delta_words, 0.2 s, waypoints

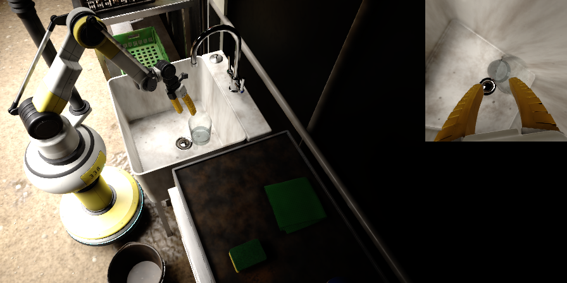R -122 1161 954, 31 94 -15, 84 -34 -42, 61. Camera 1342, 0 83 56, 100 0 0

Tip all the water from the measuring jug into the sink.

R right 3 down 20 near 1 tipaway 0 close 1
